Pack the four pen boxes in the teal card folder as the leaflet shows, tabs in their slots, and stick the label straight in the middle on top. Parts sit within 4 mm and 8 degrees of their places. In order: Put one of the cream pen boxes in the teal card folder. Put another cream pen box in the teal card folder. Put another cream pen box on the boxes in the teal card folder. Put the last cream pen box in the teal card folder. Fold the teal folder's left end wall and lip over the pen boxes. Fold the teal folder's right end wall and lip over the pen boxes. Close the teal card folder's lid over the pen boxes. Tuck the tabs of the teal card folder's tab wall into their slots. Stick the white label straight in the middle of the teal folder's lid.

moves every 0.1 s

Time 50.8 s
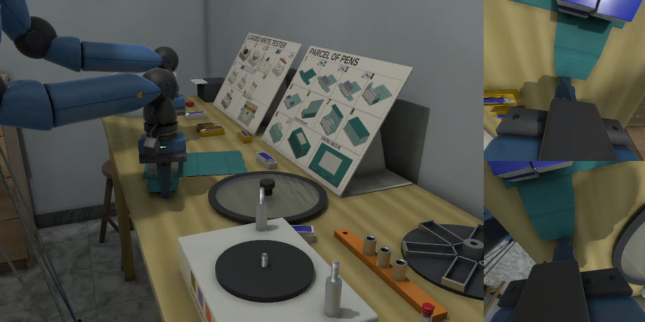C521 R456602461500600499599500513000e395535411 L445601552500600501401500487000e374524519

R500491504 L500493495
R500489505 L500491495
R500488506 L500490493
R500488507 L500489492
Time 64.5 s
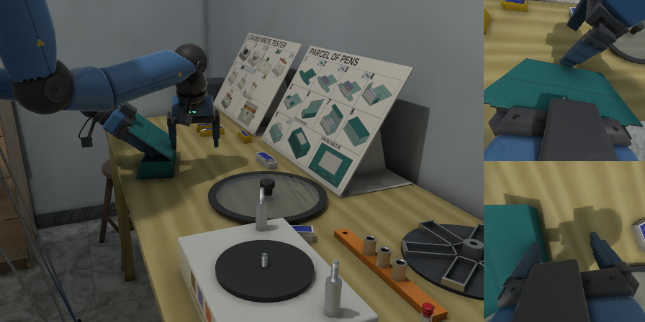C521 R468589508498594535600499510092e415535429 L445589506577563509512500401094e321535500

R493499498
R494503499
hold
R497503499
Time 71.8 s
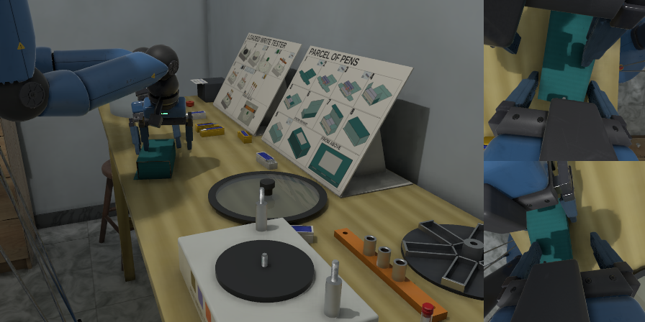C521 R451590506495594534599501511094e407536422 L443597517515593467401513489094e360532510

R503493501 L501487500
R508483503 L498476503500499500500
R523481509497501498500 L489470511500495501500
R538485513493503499500 L479470521500489502500
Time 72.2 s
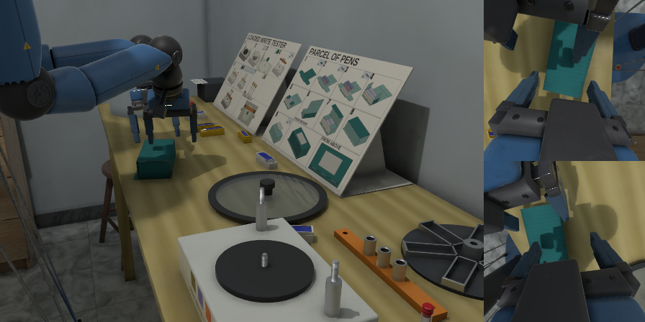C521 R456585508497595532599500510094e410536425 L442587520516593468402512486094e358532509

R545489516490504500500 L469478533501478503500
R548493517488505500460 L462486542501469503460
R548494517488505499460 L459490544499463502460
R548493516488505499460 L459490544498460502460
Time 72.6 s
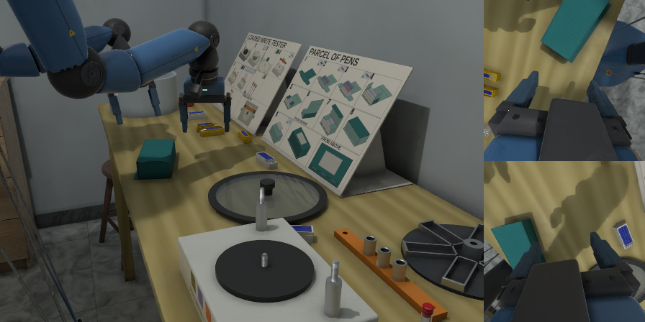C521 R477581515499599516600501503094e427531445 L426579537525594477416509446094e345535507

R547493515489505499500 L460491542498458501500
R542494514490504499460 L461491540497457499460
R532496511493503499460 L462491539495457497460
R522497507497502498460 L464492539494457495500
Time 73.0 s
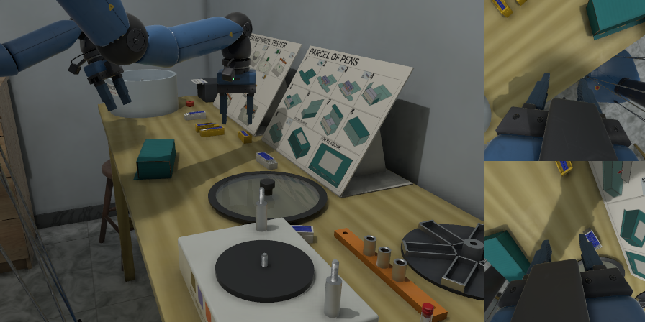C521 R495579521500600501600501497054e442518461 L409575555537593492466505406054e335536501

R510498503499501499460 L465492538493457494500
R502498501500500500460 L465492536491458492500
R499500500500500499470 L466492536490459490500
L467492536489460489500
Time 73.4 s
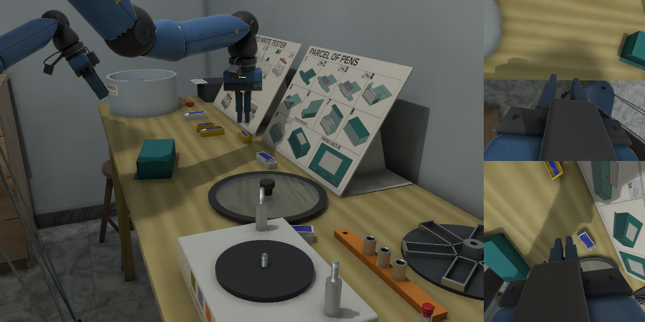C521 R498578522501600500600499496001e444516462 L394571571548587507528492404030e332536496

R500500500500500500500 L467493536487461488500
R500500500 L467493536486461486500
L467492536486462484500
L466492537485464483500
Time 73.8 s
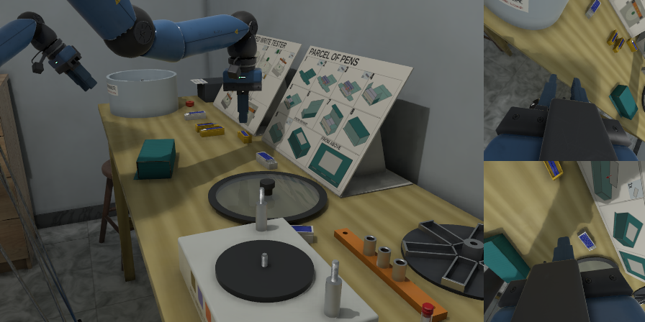C521 R498578522501600500600499496000e444516462 L379568587558579521571463440030e333536497

L465491537483466481500
L464491538482467480500
L464491539482468479500
L463491540481469478500
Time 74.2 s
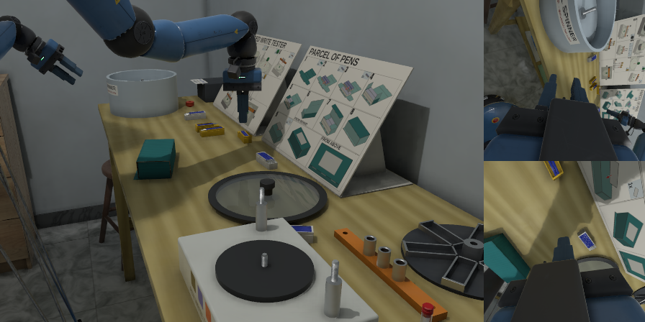C521 R498578522501600500600499496000e444517462 L364564604567566533572430494030e333536506

L461490542480471477500
L459489543481474477500
L459490543482477478500
L463491539484481480500
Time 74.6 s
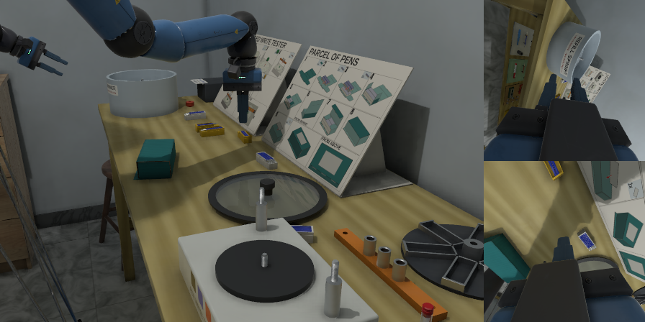C521 R498578522501600500600499496000e444517462 L346559623573553543536416541030e327533521

L472492530488487485500
L481495519493492491500
L491497509
hold
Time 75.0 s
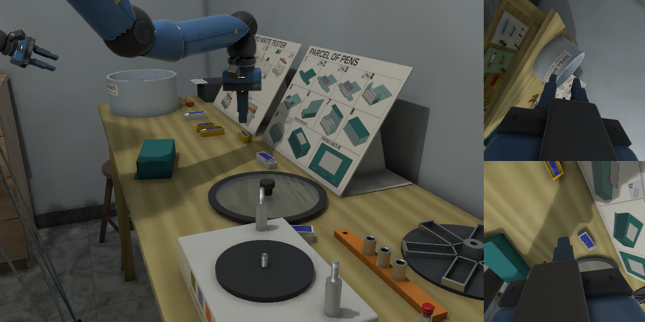C521 R498578522501600500600499496000e444517462 L337557633575547547517418555030e322530530

L501500499
hold
hold
hold
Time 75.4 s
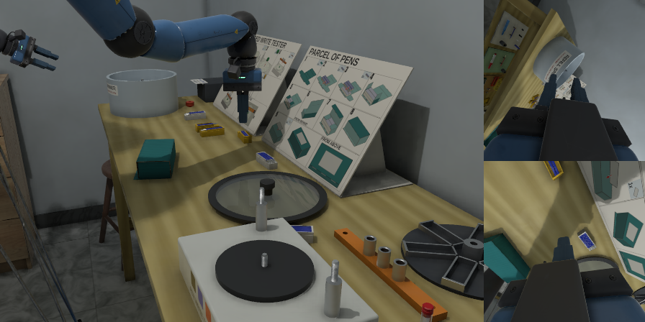C521 R498578522501600500600499496000e444517462 L337557632575547547517418555030e322530530

B500502499
B500506495
B499510490
B498515486
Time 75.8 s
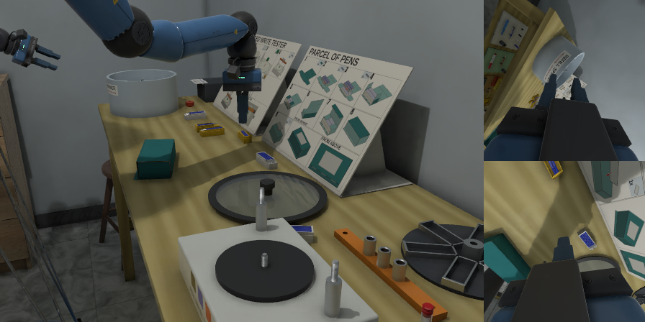C521 R498578521501600500600499494000e443517463 L339557634575547546518418554030e322530532

B498520482
B498524477
B498528473
B497532469
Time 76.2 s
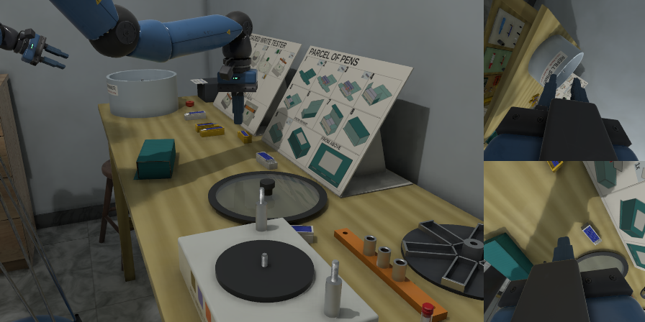C521 R495578518501600500599499488000e436517464 L343557642578547541522418553030e320530541

B497536465
B497540462
B497543459
B496545457
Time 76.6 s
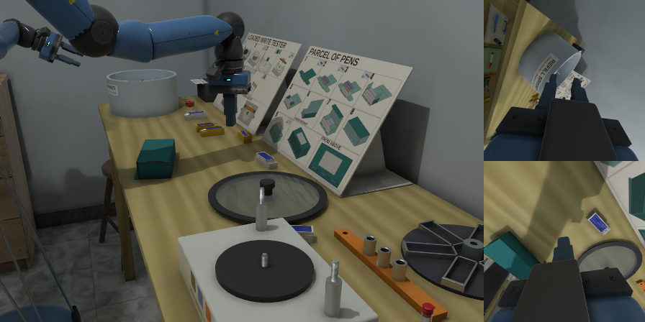C521 R489578514501600500597499476000e425517466 L354557654583547531528418550030e319530557

B496548454
B497551452
B497552450
B497553450
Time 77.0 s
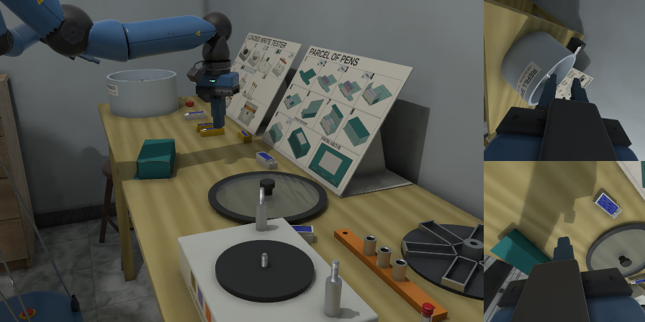C521 R482578509501600500593499462000e411517472 L369557668586547519535418545030e320530577

B496554448
B496555448
B497554448
B497554448
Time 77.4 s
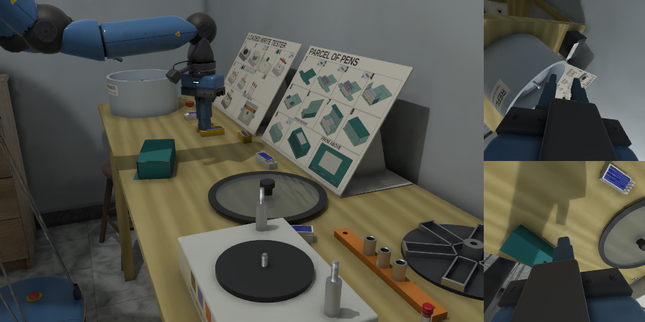C521 R473578506501600500585499448000e398517480 L387557681588547505541418539030e324530599

B496553449
B496552450
B497550452
B497548454
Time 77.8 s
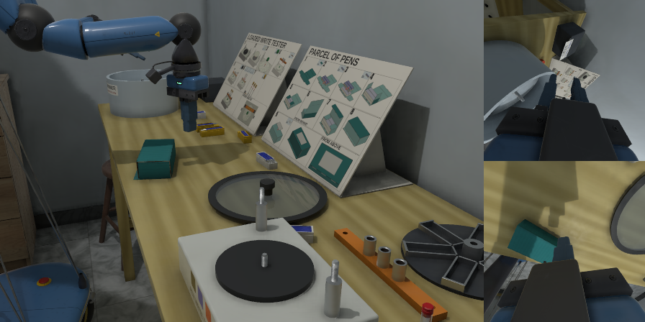C521 R465578503501600500576499435000e386517489 L407557689588547491547418532030e332530618

B497546457
B497543459
B497540462
B497536465
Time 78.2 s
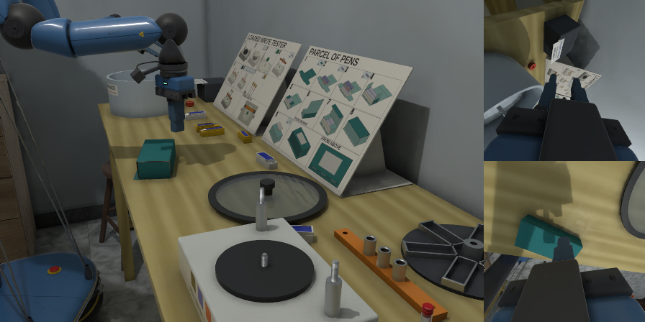C521 R458578502501600499567499426000e377517499 L424557695586547480551418526030e340530634

B497532469
B497528473
B497524477
B498520481
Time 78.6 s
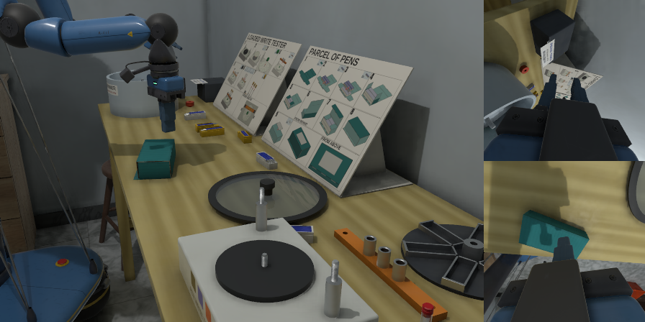C521 R452578502501600499560499420000e372517506 L435557697584547472553418522030e347530643

B499516485
B499511490
B499505494
hold
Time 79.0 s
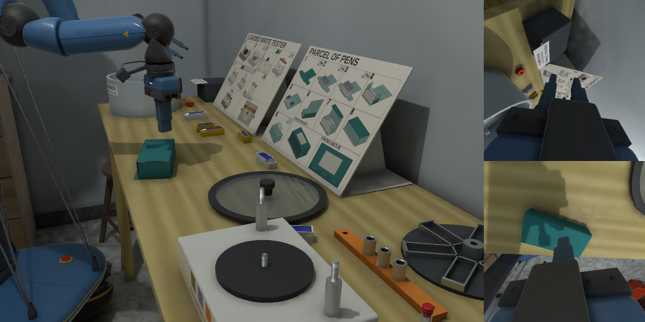C521 R451578503501600499558499418000e370517509 L440557697583547469554418520030e350530647

L499498498500500500500
hold
hold
hold
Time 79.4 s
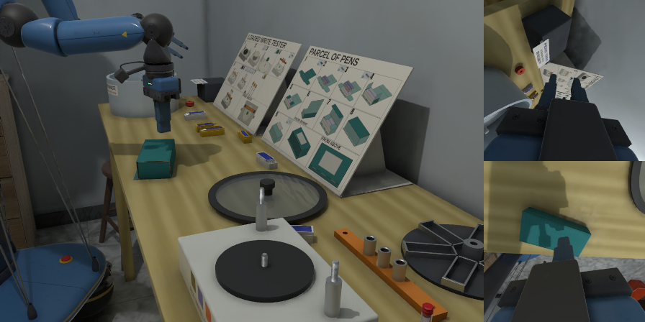C521 R450578502501600500558499418000e370517508 L440557696583547469554418520030e350530646

R500500503500499500500 L499512502
R499500504500498501500 L497523501
L496533501
L496538502500499500500
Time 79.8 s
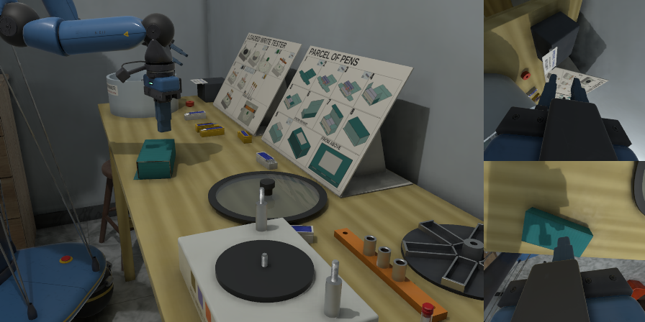C521 R450578503500600499559500419000e371516509 L439566697583547469554418520030e350530647

L496532502
L497523502
L498512501
L499503501
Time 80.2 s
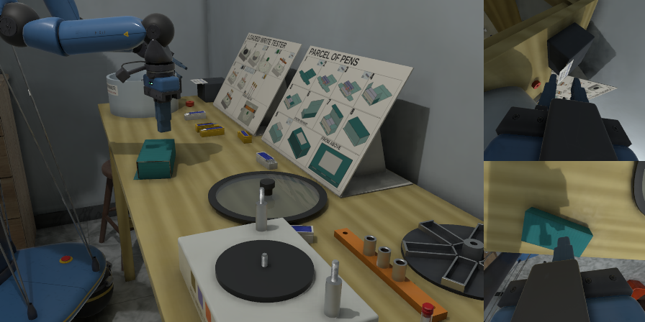C521 R450578503500600499559500419000e371516509 L438577698583547470553418520030e350529649

hold
hold
hold
hold
L500500499
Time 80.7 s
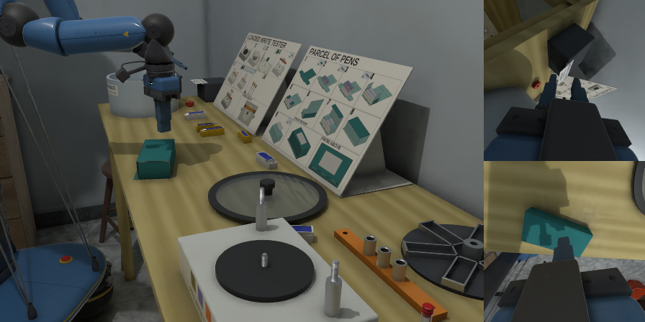C521 R450578503500600500559500419000e371516509 L438577698583547470554418520030e350529649

R499499499
L500500499
hold
hold
hold
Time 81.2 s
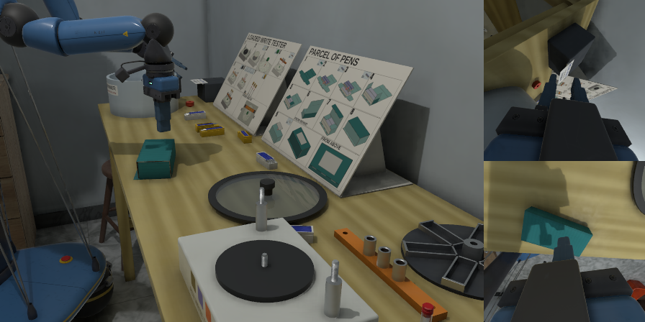C521 R450578503500600500559500419000e370516509 L438577698583547470554418520030e350530648

R500500500 L507502494500499500500
L514505490
L516507490
L515507493
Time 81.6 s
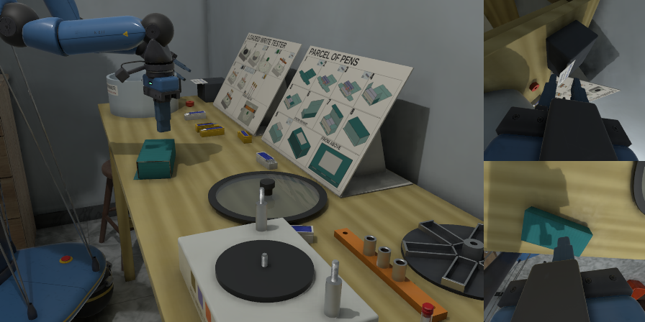C521 R450578503500600500559500419000e370516509 L443579694583547471553418521030e352530647

L513507494
L511506496
L507504498
hold
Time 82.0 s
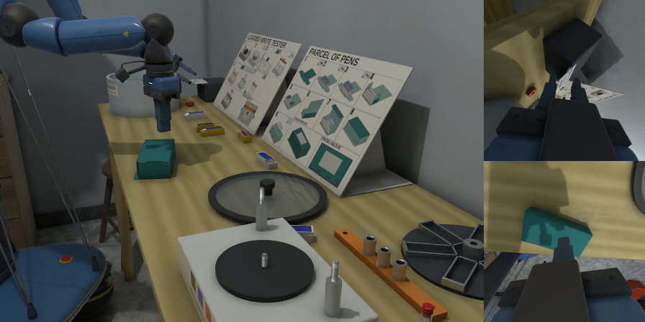C521 R450578503500600499559500419000e371516509 L448582693583547471553418521030e354529648

hold
L499499499500500500470
hold
hold
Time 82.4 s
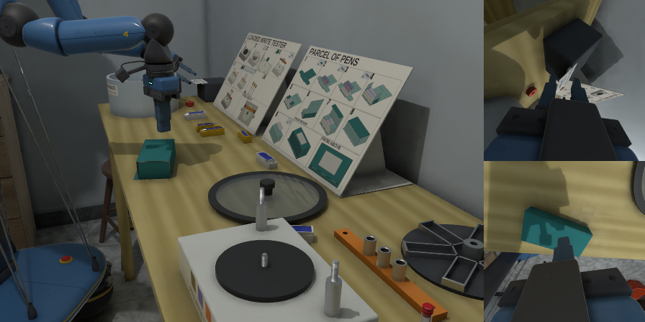C521 R450578503500600500559500419000e371516509 L448582692583547471553418521028e354529648

hold
hold
hold
hold
hold
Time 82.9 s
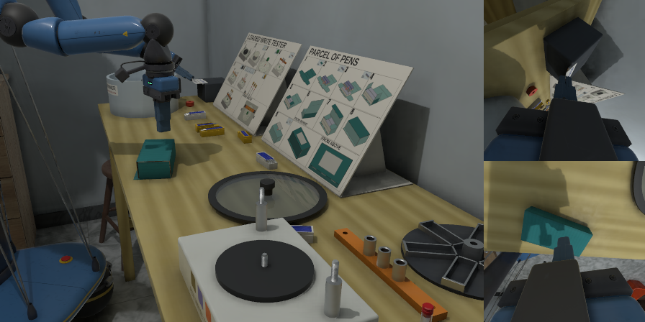C521 R450578503500600500559500419000e371516509 L447582692583547470553418521000e354529648

L501499501505499502500
L502498500509499504500
L502498500511500504500
L502498500511500504500
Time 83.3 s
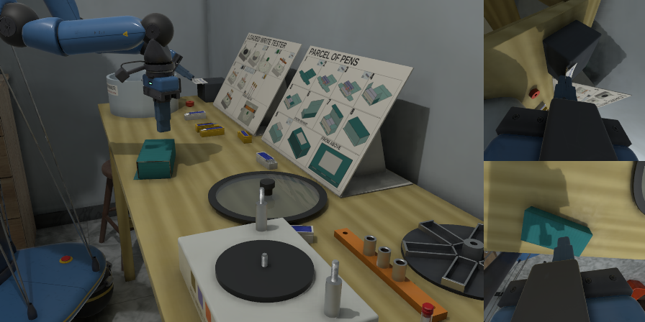C521 R450578502500600500559500419000e371516509 L447581692581554476557419512000e353530644

L502497500511500503500
L502497500511500503500
L502496500510500503500
L501496501509500503500
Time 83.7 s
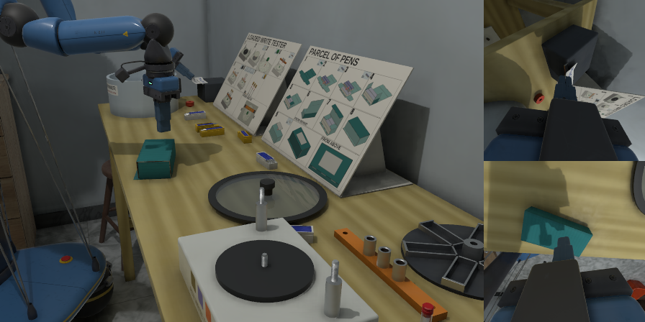C521 R450578503500600500559500419000e371516509 L447581692577562486563422499000e351532640

L501496501506500502500
hold
hold
hold
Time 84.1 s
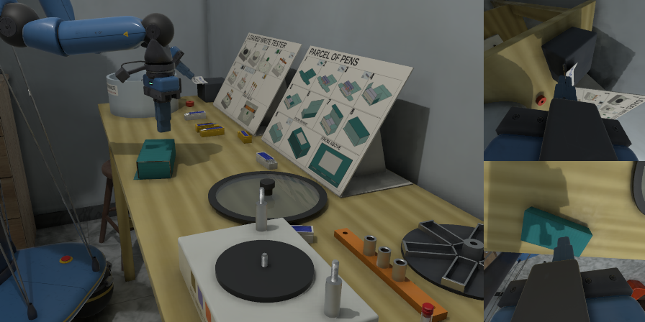C521 R450578503500600500559500419000e371516509 L448580692576564489564424495000e350532639

hold
hold
hold
hold
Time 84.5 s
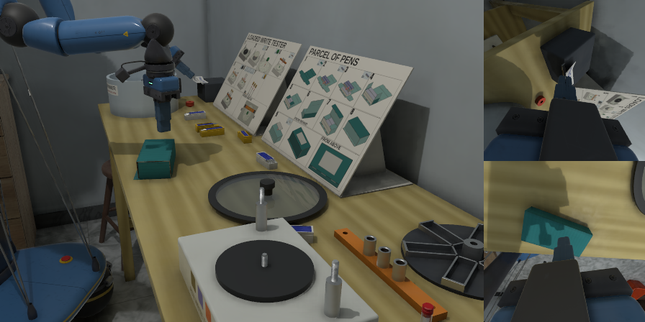C521 R450578503500600500559500419000e371516509 L448580692576564489564423495000e350532639

L496490498
L493478495
L492466489500501500500
L494461480
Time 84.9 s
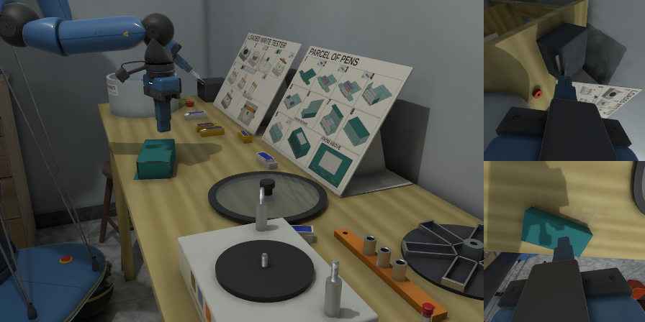C521 R450578503500600499559500419000e371516509 L445571690576564489564423495000e348533636

L496469463498502499500
L499481448497502499500
L500490441497502499500
L500496439497503499500
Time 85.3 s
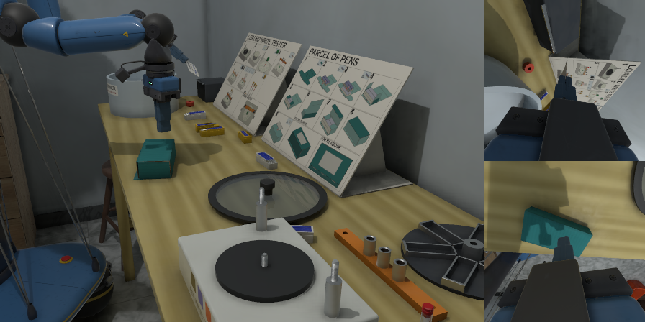C521 R450578503500600499559500419000e371516509 L444561669576563485563423496000e340536625

L499498439497503499500
L499499439496503499500
L499500439496503499500
L499500439496503499500
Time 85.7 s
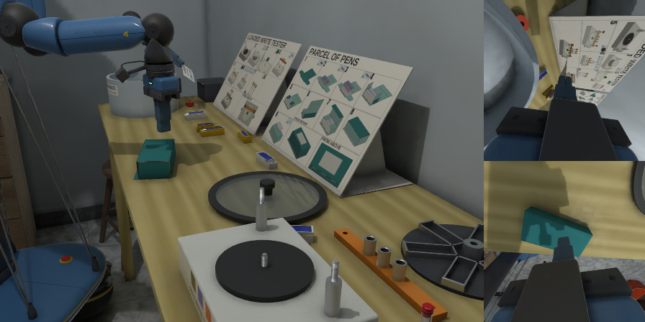C521 R450578503500600499559500419000e371516509 L444561642576562479563422497000e329536617

L500500439496503499500
L500500439496503499500
L499499439496504499500
L499499439496504499500
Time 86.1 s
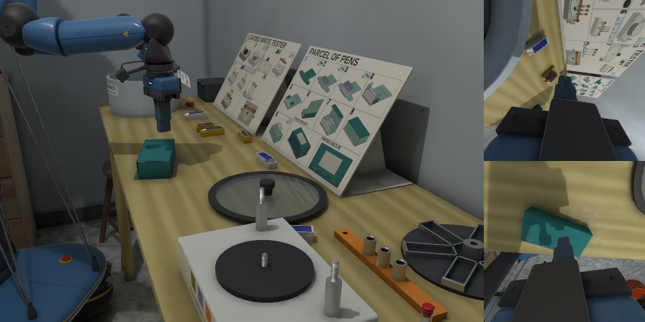C521 R450578503500600499559500419000e371516509 L443561615575560473562421499000e321535617

L500500439496503499500
L500500439495503499500
L499500439495504499500
L499500439496504499500
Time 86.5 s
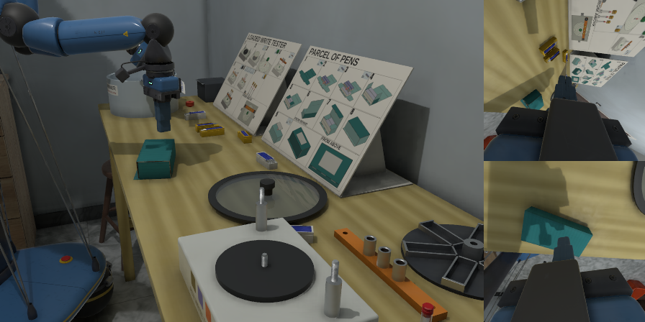C521 R450578503500600499559500419000e371516509 L443561588575557466561420501000e321535621

L500500439496503499500
L500500439496503499500
L500501438496503499500
L500501438496503499500
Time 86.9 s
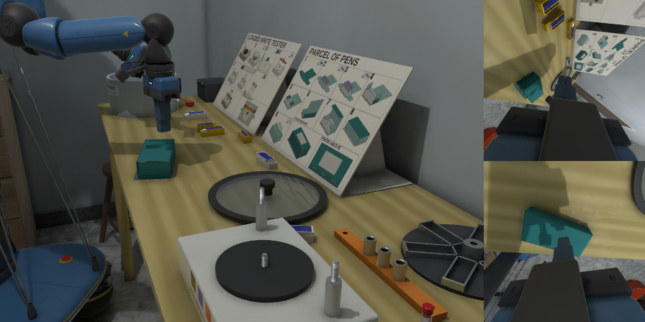C521 R450578503500600499559500419000e371516509 L443561561574554460559420503000e328536621

L500501439496503499500
L500503439496503499500
L500508440497503499500
L500514442497503499500
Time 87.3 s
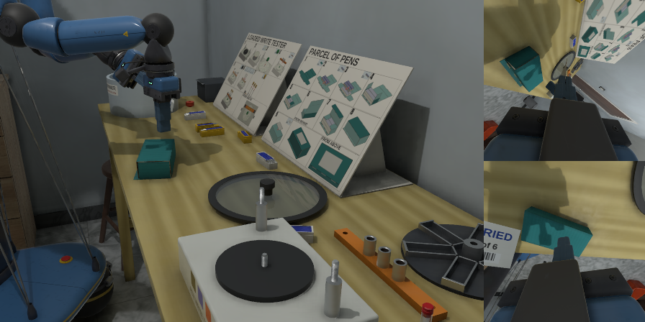C521 R450578503500600499559500419000e371516509 L442563534574550455558419505000e339536613

L500526449497502499500
L500535458498502499500
L499534469498502500500
L499527481
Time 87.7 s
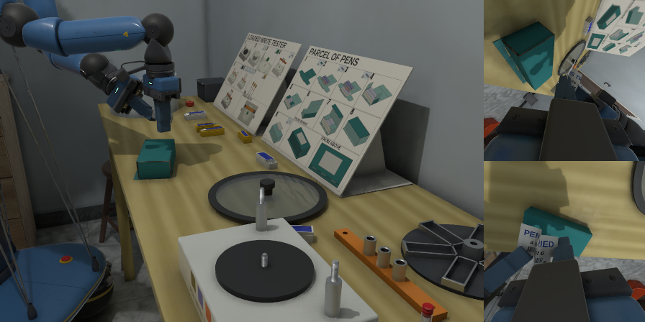C521 R450578502500600500559500419000e370516509 L442576515573547451557418506000e347534603

L500514492
L500504498500501500500
L500500500
hold
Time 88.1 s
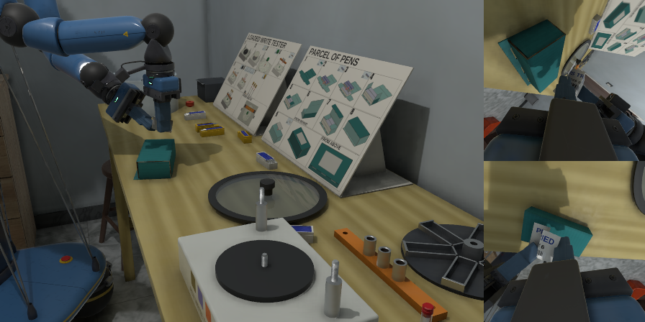C521 R450578503500600500559500419000e370516509 L442579513573547450557418506000e348533601

L500500500
hold
hold
hold
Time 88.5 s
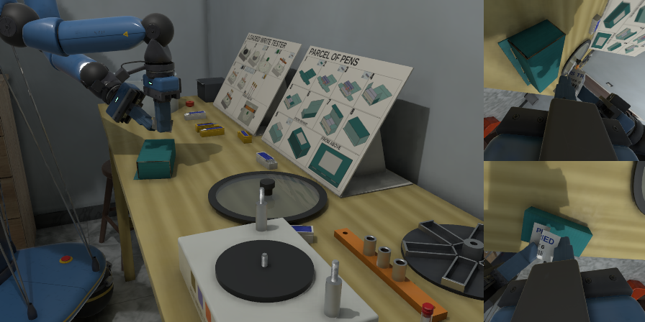C521 R450578502500600500559500419000e371516509 L442580513573547450557418506000e348533601

R498503507 L498503507
R496507513 L496507513
R495509516 L495508516
R496508516 L496508516
